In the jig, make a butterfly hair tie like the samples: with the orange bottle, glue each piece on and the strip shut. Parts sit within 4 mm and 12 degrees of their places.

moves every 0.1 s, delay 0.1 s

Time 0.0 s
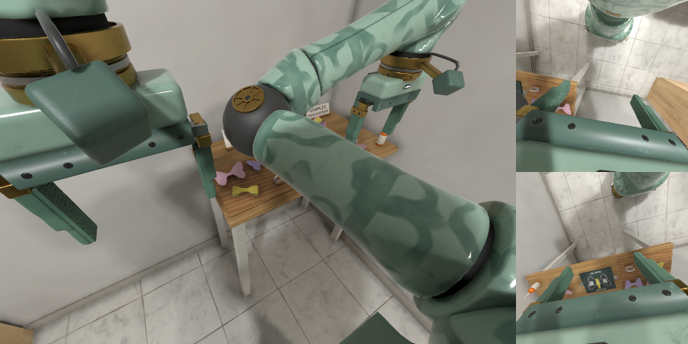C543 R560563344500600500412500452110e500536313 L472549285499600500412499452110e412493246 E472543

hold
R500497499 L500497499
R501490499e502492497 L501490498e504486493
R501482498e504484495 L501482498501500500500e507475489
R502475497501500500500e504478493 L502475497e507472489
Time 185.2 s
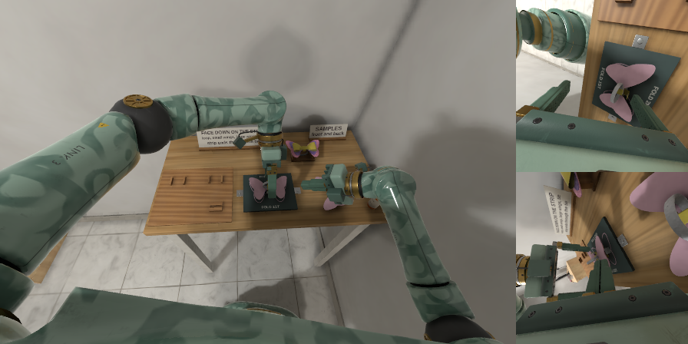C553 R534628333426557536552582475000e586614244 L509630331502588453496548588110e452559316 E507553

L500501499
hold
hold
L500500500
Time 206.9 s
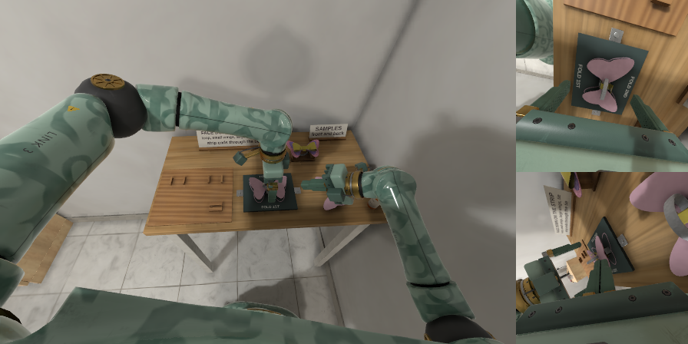C553 R534628333426557536552582475000e586614244 L508632336500600496494504600110e444551318 E507553

L500498495483500499500
R498500500 L500498495483500499500
R486505504 L500498495482500499500
R474510508 L500498495482500499500
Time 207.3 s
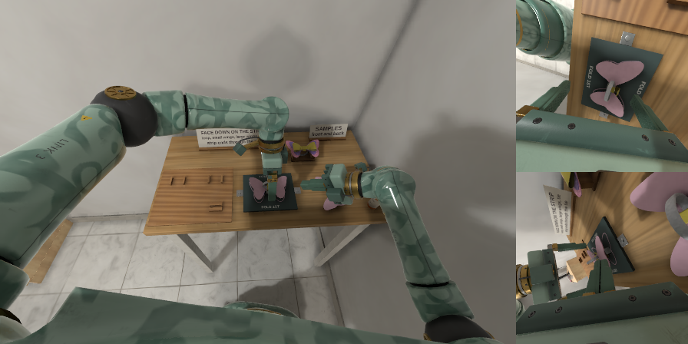C553 R533628334427557536552582475000e586614244 L508631334501596470495530595110e447555317 E507553

R469511509 L500497496483500499500
R471510508e476504507 L500497496485500499500
R479509506 L500498496488500499500
R487507503 L500498497490500499500
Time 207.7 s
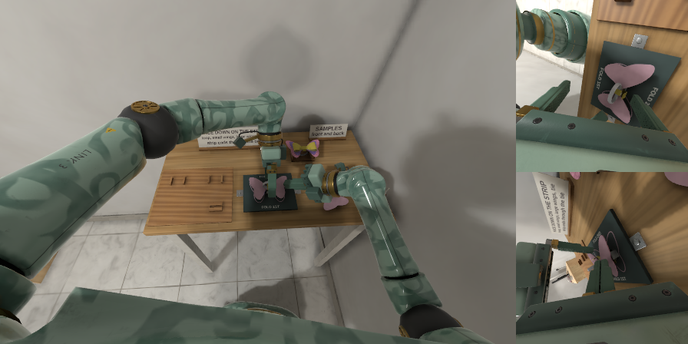C553 R521633337426557536552582475000e577615247 L508630332503585448495552585110e455560315 E507553

R492506502 L500499498494500500500
R495506501 L500500499497500500500e506507496
R497503500 Le500505498
R499501500
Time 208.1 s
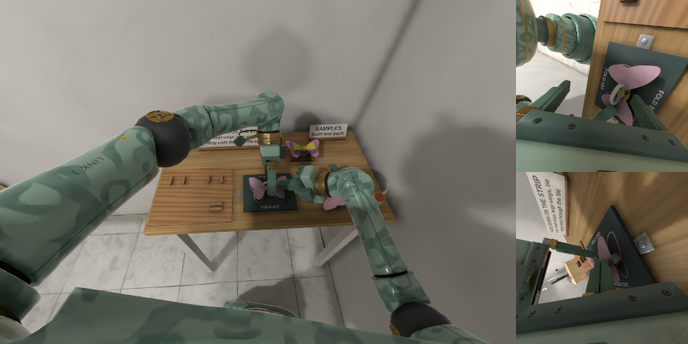C553 R518636338426557536552582475000e573616248 L508630331504581441496559581110e460563313 E507553

hold
L500499499
hold
hold
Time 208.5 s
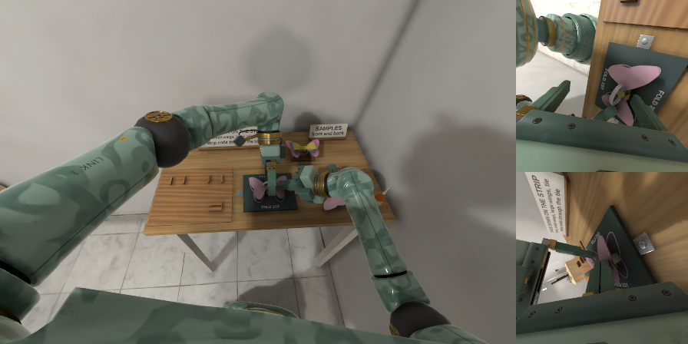C553 R518636338426557536552582475000e573616248 L508630331503581441496559581110e460563313 E507553

hold
hold
R499500499
R499501499
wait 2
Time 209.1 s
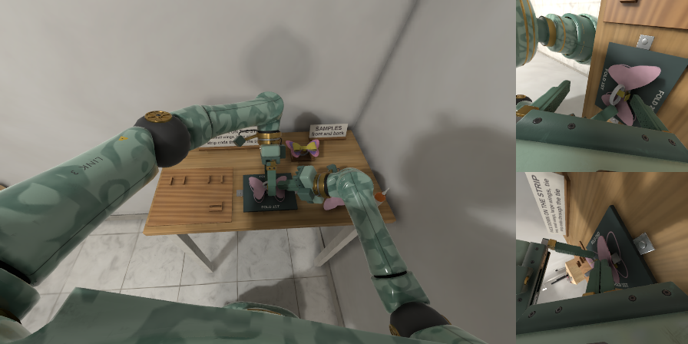C553 R518636338426557536551582475000e573616248 L508630331503581441496559581110e459563313 E507553

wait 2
R500500500
L499500498
L499500497e495504499
R500499500 L499500497e495506499
L500500496e496505499
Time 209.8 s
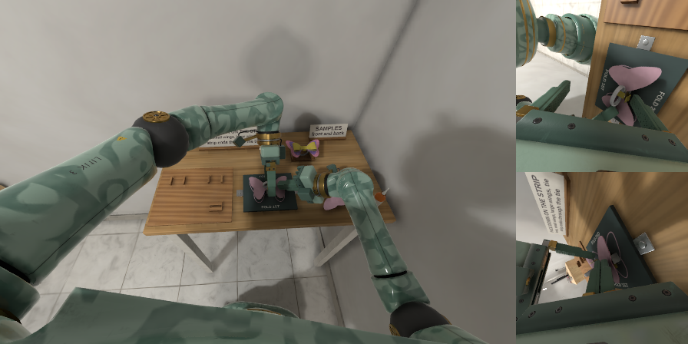C553 R518636339426557536552582475000e573616248 L508630331503581441496559581110e458564313 E507553

L500500496e496504500
L500499497e496504500
L500499497e496504500
L500500497e497502500
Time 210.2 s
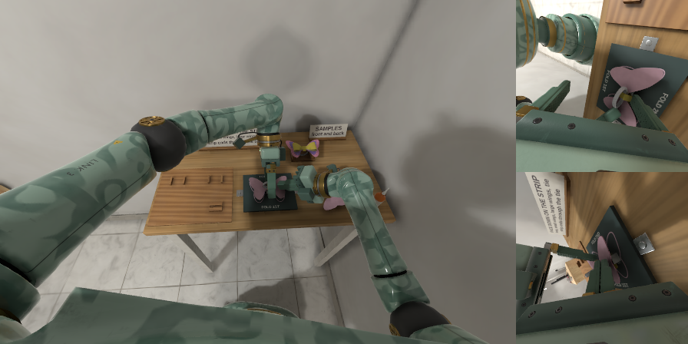C553 R518636339426557536552582475000e573616248 L508630330503581441496559581110e457566313 E507553

L500500497e498501500
L500500497e499501500
hold
hold
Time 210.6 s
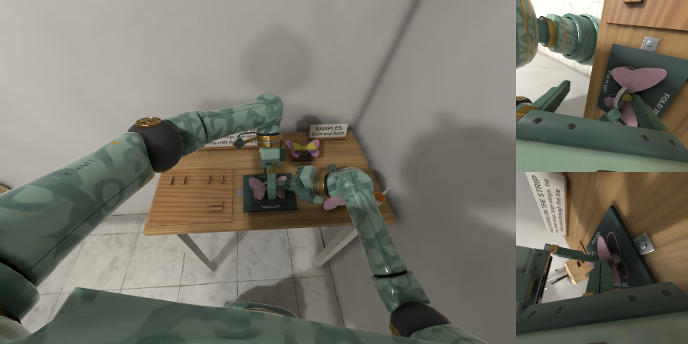C553 R518636339426557536552582475000e573616248 L508630329503581442496558581110e455567313 E507553

hold
hold
L500500498
hold
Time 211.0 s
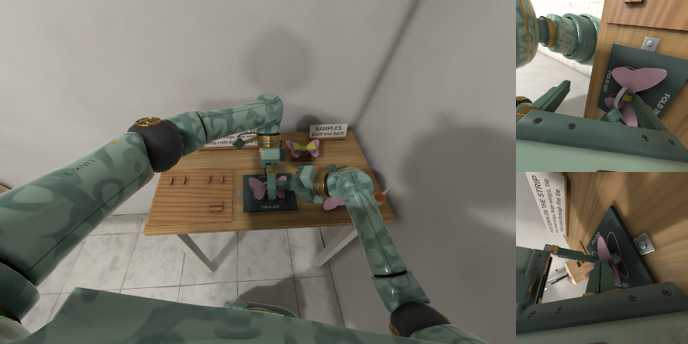C553 R518636339426557536552582475000e573616248 L508630329503581442496558581110e455567313 E507553

hold
L501500497
hold
L501500497
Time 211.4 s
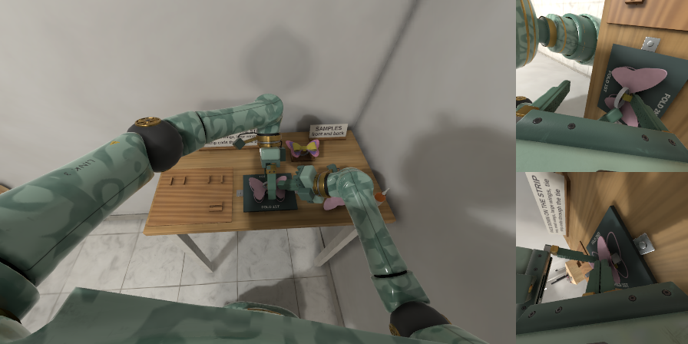C553 R518636339426557536552582475000e573616248 L508630329503581442496558581110e455567313 E507553

L500500497
hold
L500500497
hold
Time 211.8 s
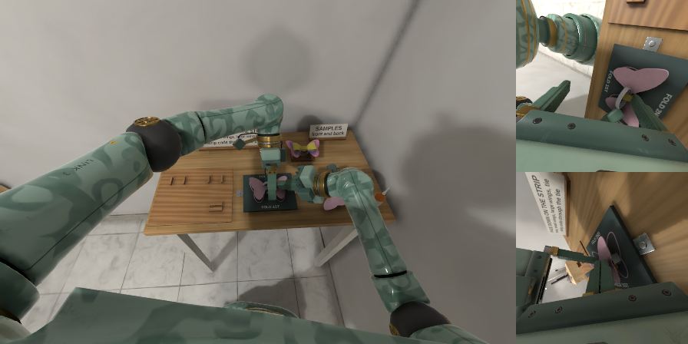C553 R518636339426557536552582475000e573616248 L509629328503581442496558581110e455567313 E507553

L500501498
hold
hold
hold
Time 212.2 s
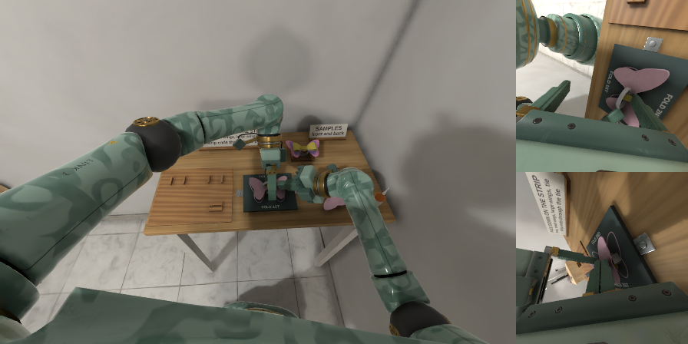C553 R518636339426557536552582475000e573616248 L508630328504581442496558581110e454567313 E507553

hold
hold
hold
hold
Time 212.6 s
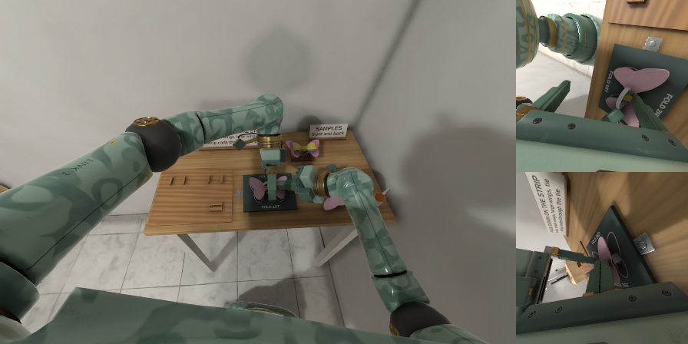C553 R518636339426557536552582475000e573616248 L509630328504581442496558581110e454567313 E507553

hold
hold
hold
hold
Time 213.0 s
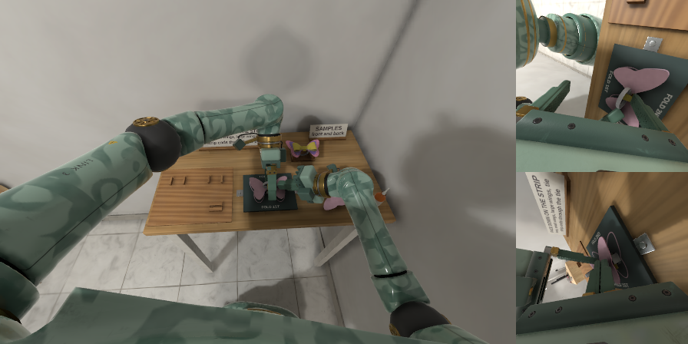C553 R518636339426557536552582475000e573616248 L508630328504581442496558581110e454567313 E507553

hold
L500500497
L500499497
hold
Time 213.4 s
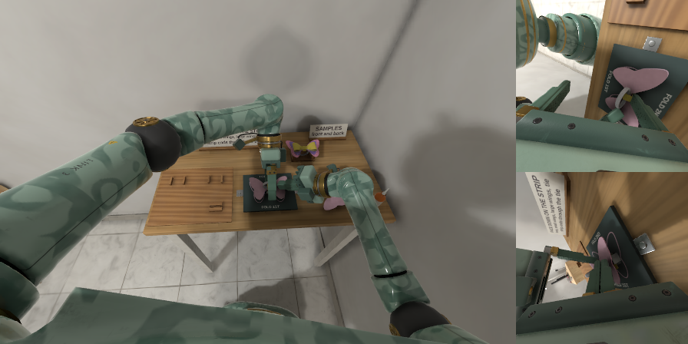C553 R518636339426557536552582475000e573616248 L508630328504581442496558581110e454567313 E507553

L500499497
hold
L500499497
hold
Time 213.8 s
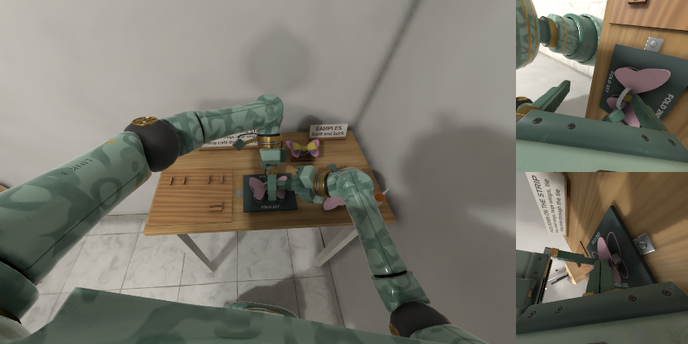C553 R518636339426557536552582475000e573616248 L508629328503581442496558581110e454566313 E507553

hold
hold
hold
hold
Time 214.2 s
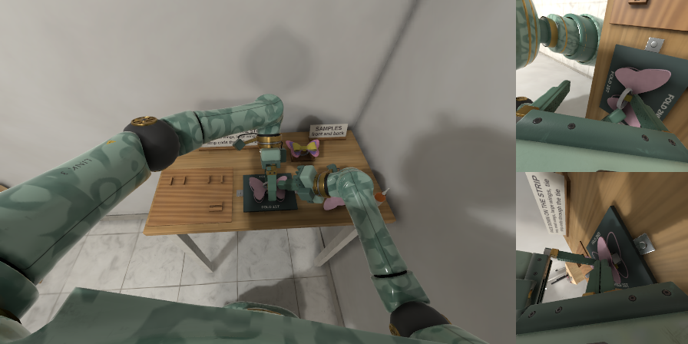C553 R518636339426557536552582475000e573616248 L508629327503581442496558581110e454566313 E507553

hold
hold
hold
hold
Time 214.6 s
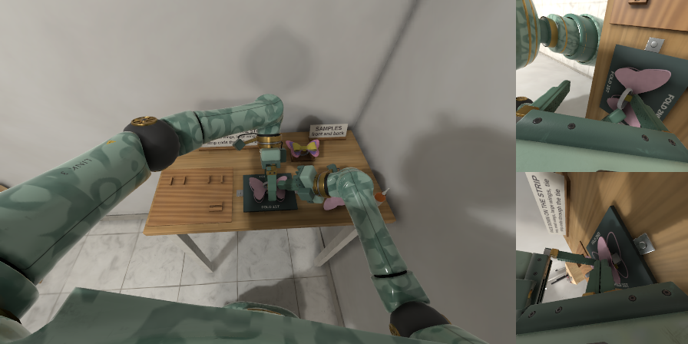C553 R518636339426557536552582475000e573616248 L508629327503581442496558581110e454566313 E507553

hold
hold
hold
hold
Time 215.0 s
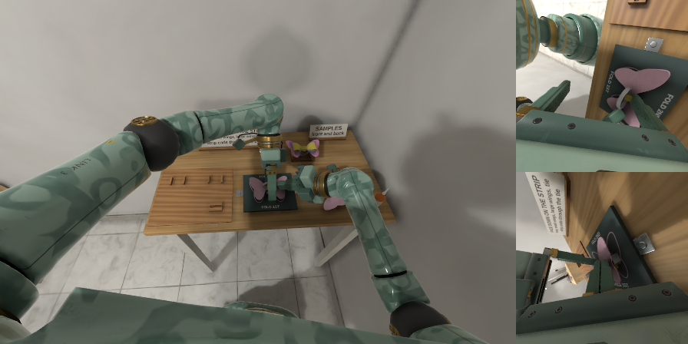C553 R518636339426557536552582475000e573616248 L508629327503581442496558581110e454566313 E507553

hold
L501499497
L501498496
L500498495
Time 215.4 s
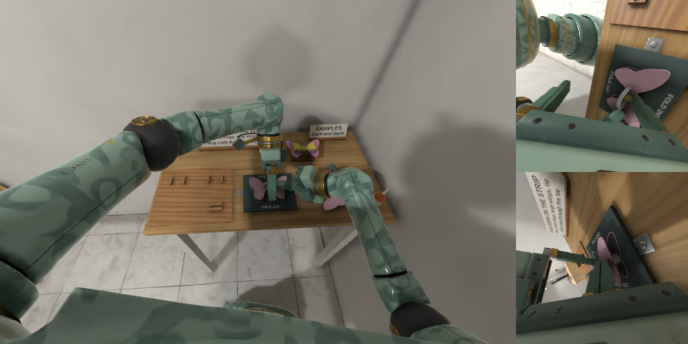C553 R518636339426557536552582475000e573616248 L509629327503581442496558581110e454566313 E507553

L500498496
L500498496
L500498495
hold
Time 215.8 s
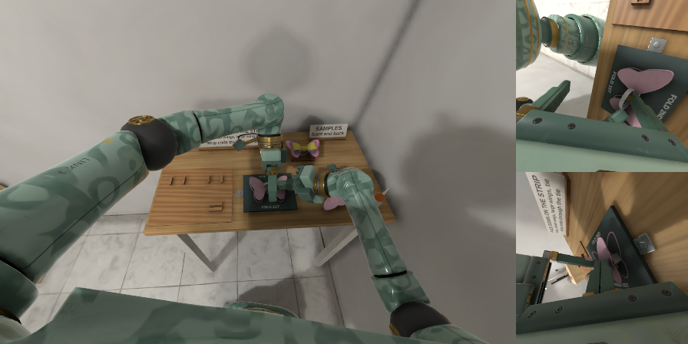C553 R518636339426557536552582475000e573616248 L509628326503581442496558581110e452566314 E507553

L501500496
L501500495
L501500494
hold
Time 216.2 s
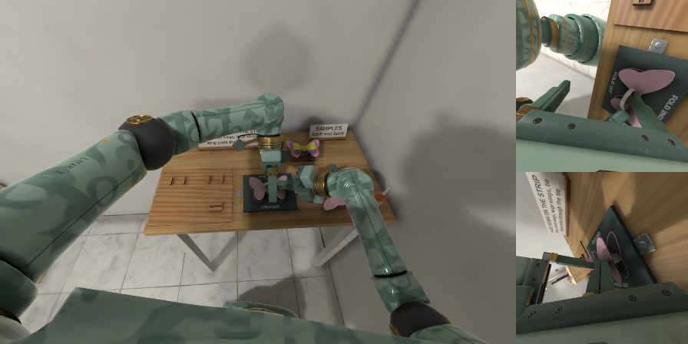C553 R518636338426557536551582475000e573616248 L509628326503582443495558582110e451566314 E507553

L501501494498500500500
hold
hold
hold
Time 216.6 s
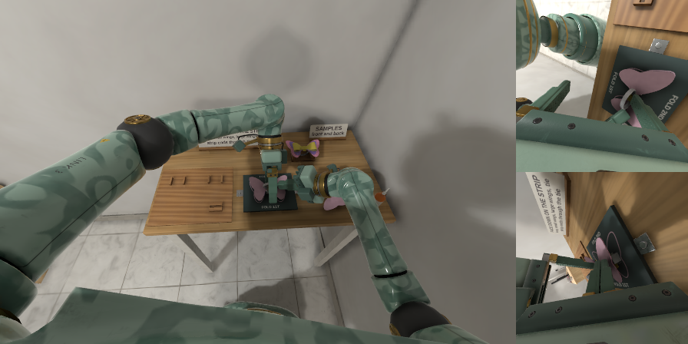C553 R518636338426557536551582475000e573616248 L509628325503582443495557582110e451566314 E507553

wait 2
L501501496
L501501498
L501501499498500500500
L500502499500500500500
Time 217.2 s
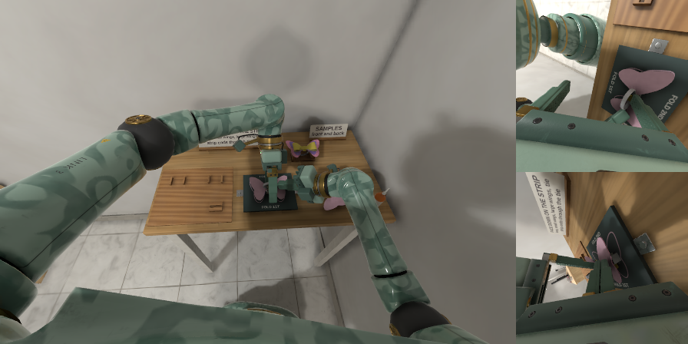C553 R518636339426557536552582475000e573616248 L509628326503582443495557582110e451566314 E507553

L500503498503500500500
L501504496506500500500
L501505495509500500500
L500506495510500500500
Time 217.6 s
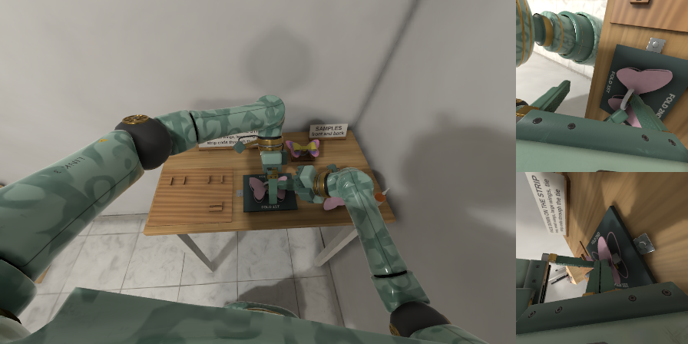C553 R518636339426557536552582475000e573616248 L509629326503585448495552585110e449566314 E507553

L500506495509500500500
L500505496508500500500
L500504497505500500500
L500502498502500500500
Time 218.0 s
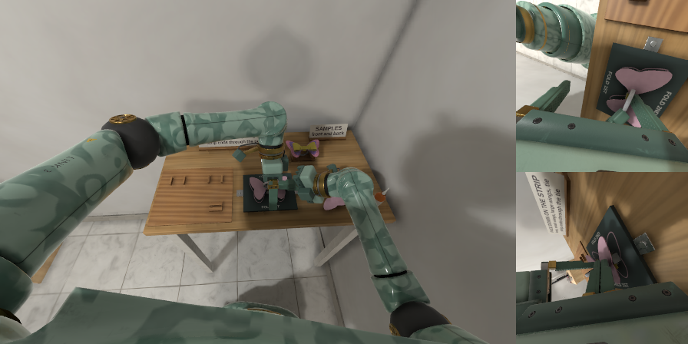C553 R518636339426557536552582475000e573616248 L509631325502592462495538592110e444566314 E507553

hold
L500501499500500500500
hold
hold
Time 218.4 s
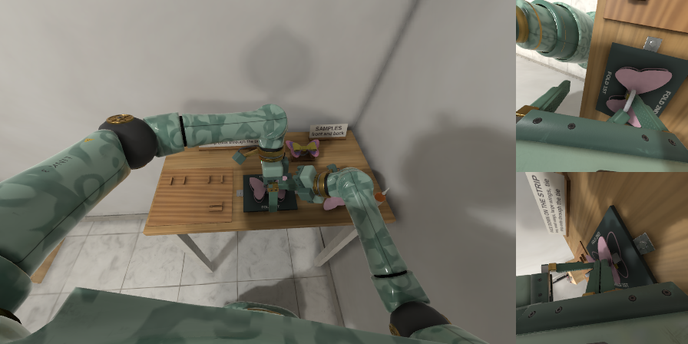C553 R518636339426557536552582475000e573616248 L509632324502594465494535593110e443566314 E507553

R502497498
R507494497
R517490495
R525487492
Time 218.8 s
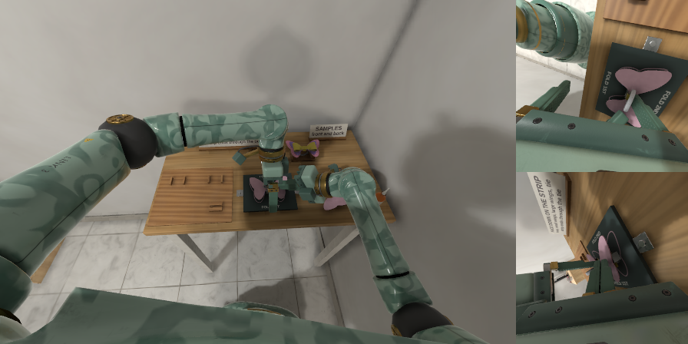C553 R519635338427557536552582475000e574616248 L509632324502594465495535593110e443566314 E507553

R529486490e521497491
R529487491e519497491
R521491493
R512494496
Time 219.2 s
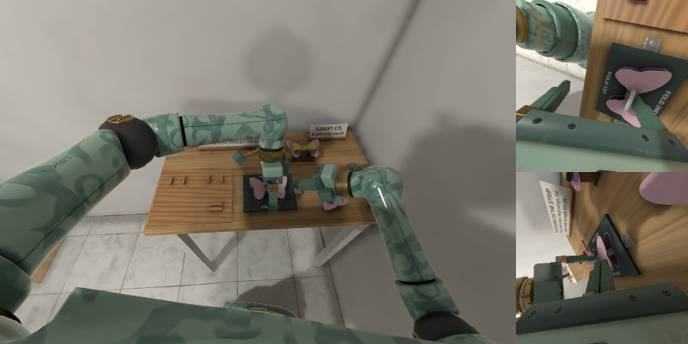C553 R531629335427557536552582475000e583615245 L509632324502594465494535593110e443566314 E507553

R506497498
hold
hold
hold
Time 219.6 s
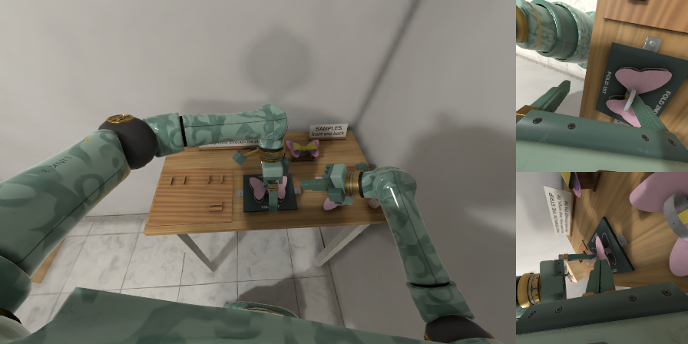C553 R534628333426557536552582475000e586614244 L509632324502594465494535593110e443566314 E507553

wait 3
L500502498502500500500
L500504498505500500500
L500505498508500500500
L500506497510500501500
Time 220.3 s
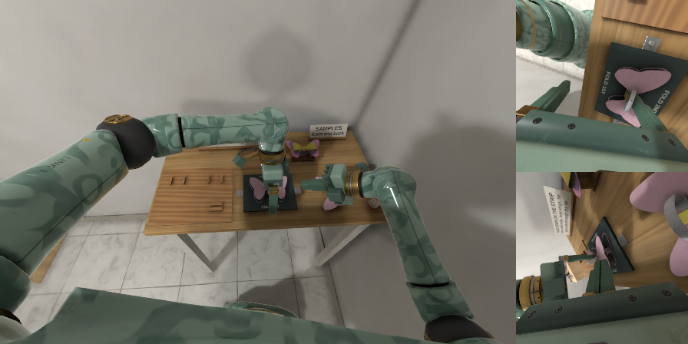C553 R534628333426557536552582475000e586614244 L509633324502596471494529595110e442566314 E507553

L500507497511500501500
L500507498510500500500
L500506498508500500500
L500504498505500500500
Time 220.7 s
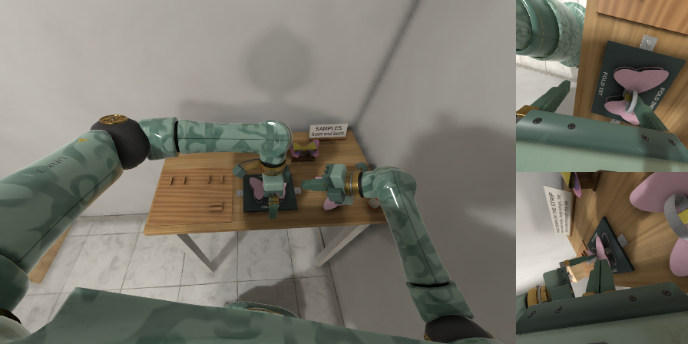C553 R534628333426557536552582475000e586614244 L509635324501599487494513599110e440566314 E507553

L500503499503500500500
L500503499
hold
hold
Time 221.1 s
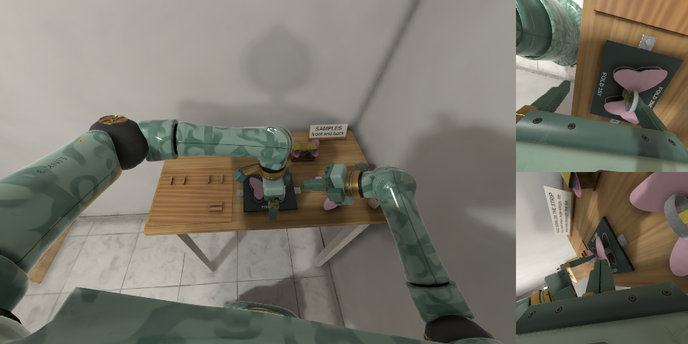C553 R534628334426557536552582475000e586614244 L509636324501600492494508600110e439567314 E507553

hold
L500500499
L500498499497500500500
L500496499494500500500
L500495499492500500500
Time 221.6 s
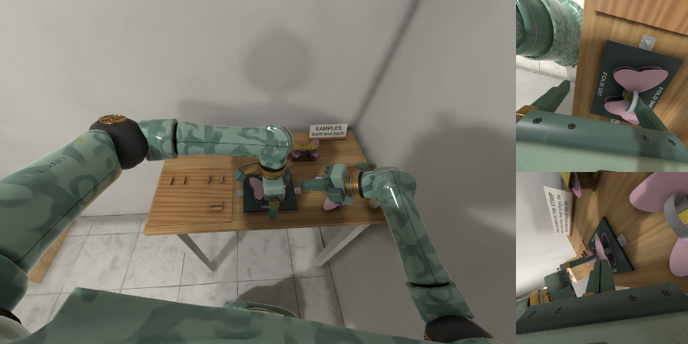C553 R534628333426557536552582475000e586614244 L509635323501599490494510599110e439566314 E507553

L500494499489501499500
L500493500488501499500
L500493500487500499500
L500493500487500499500
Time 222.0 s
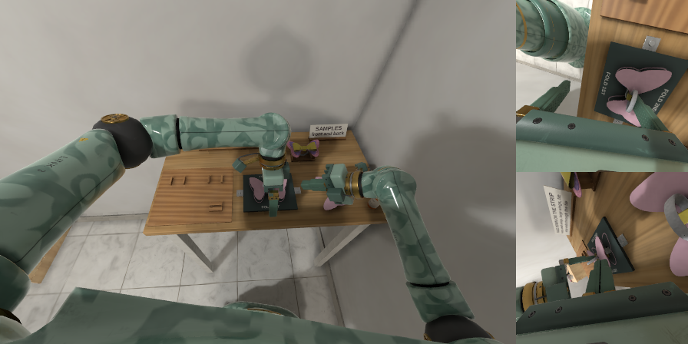C553 R534628333426557536552582475000e586614244 L509633323502596474495526596110e441566314 E507553

L500494501488500500500
L500496500490500500500
L500498500493500500500
L500499499
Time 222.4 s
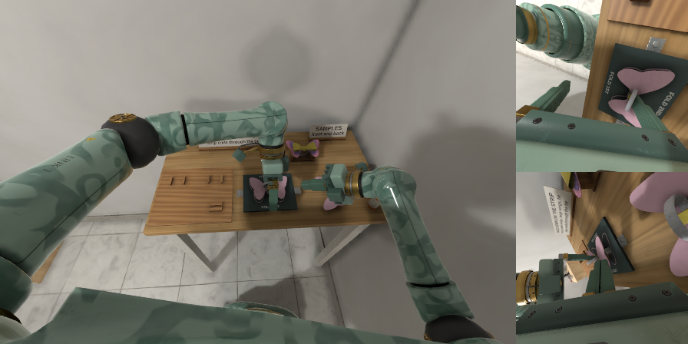C553 R534628333426557536552582475000e586614244 L509631324502591458495542591110e444566314 E507553

L500500498499500500500
hold
hold
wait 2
L500501498
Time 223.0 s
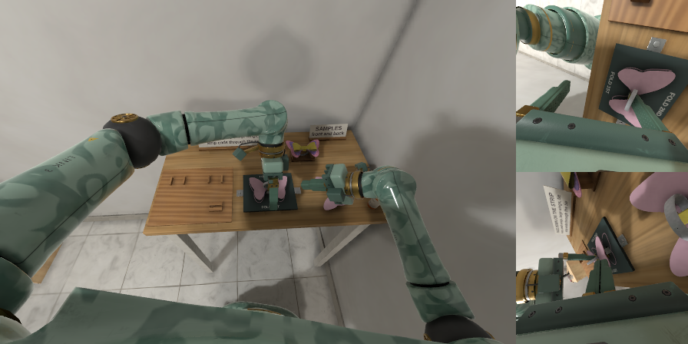C553 R534628333426557536552582475000e586614244 L509630324502590457495543590110e445566314 E507553

hold
L500502497
hold
L500502497
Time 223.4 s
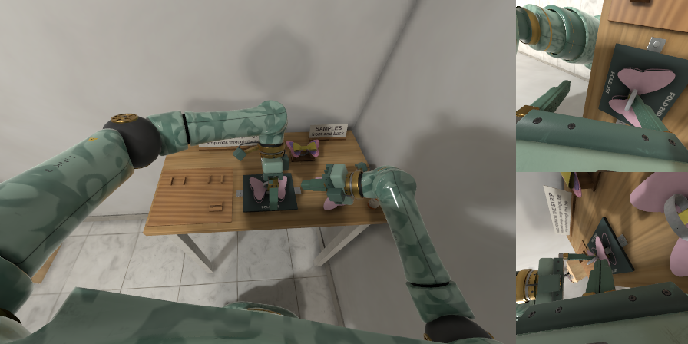C553 R534628333426557536552582475000e586614244 L509630324502590457495543590110e445566314 E507553

L500502496
hold
hold
hold
